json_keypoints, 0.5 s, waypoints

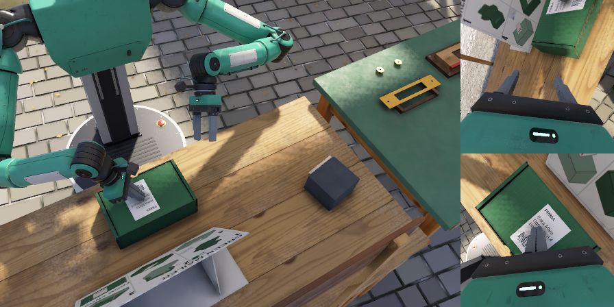R 598 -62 875, 22 44 -87, 90 -43 1, 0. L 524 173 937, 70 -31 -65, -72 -24 -65, 77. Camera 1195 -129 1935, -49 29 -83, 44 90 5
{"right": {"points": [572.3, -114.9, 979.4, 589.2, -57.4, 875.0, 607.7, -66.1, 875.1]}, "left": {"points": [440.1, 210.5, 1014.7, 489.1, 161.6, 905.5, 558.3, 185.1, 968.8]}}

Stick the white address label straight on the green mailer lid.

{"right": {"points": [536.9, -117.9, 980.0, 551.5, -59.2, 875.6, 574.3, -70.1, 875.8]}, "left": {"points": [440.1, 211.2, 1014.4, 489.1, 162.5, 905.0, 558.3, 185.9, 968.3]}}
